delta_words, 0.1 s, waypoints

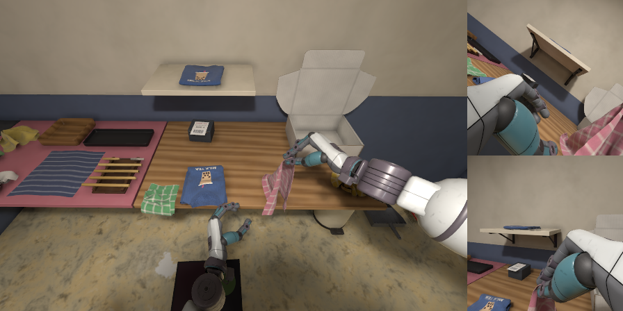R 177 457 480, -63 70 34, -4 -47 88, 0, tips 20 48 155, 29 62 155, 6 63 156. L 23 652 393, 70 20 68, 63 25 -73, 44, tips 21 -26 153, 30 -90 154, 6 -90 154. Base. Head 0 43. Camera 1504, 0 68 73, 100 0 0

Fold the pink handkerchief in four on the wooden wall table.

R left 6 up 37 away 8 tipnear 3 cw 1 tipright 1t502521493i500492496m500493497 L right 6 up 14 away 5 tipnear 7 ccw 1 tipright 9 open 1t500500500i500500500m500499500 B500500500 E499500
